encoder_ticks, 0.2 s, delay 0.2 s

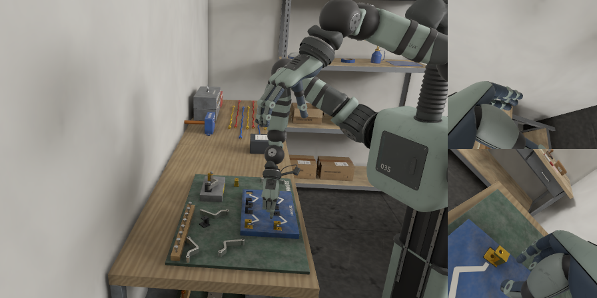R joints 137 40 -30 130 -32 -1 -100, 331 -294 941, -1 0 -100, 63 78 -1, 18, tips 13 18 104, 13 60 105, 5 37 61, -8 34 55. L joints 157 -9 28 54 42 -60 -17, 567 59 1415, 0 0 -100, -100 0 0, 81, tips 13 10 103, 18 -89 104, 3 -89 105, -11 -90 102. Torso joints 826. Base. Camera 951 604 1613, -40 -84 -38, -90 43 2
3607,2500,1706,3526,1680,2033,907,18,13,18,104,13,60,105,5,37,61,-8,34,55,3829,1944,2361,2661,2530,1362,1859,81,13,10,103,18,-89,104,3,-89,105,-11,-90,102,826,0,0,2048

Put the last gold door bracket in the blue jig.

3681,2564,1558,3495,1640,2051,978,18,13,18,104,13,60,105,5,37,61,-8,34,55,3828,1945,2361,2660,2530,1362,1858,81,13,10,103,18,-89,104,3,-89,105,-11,-90,102,826,0,0,2048
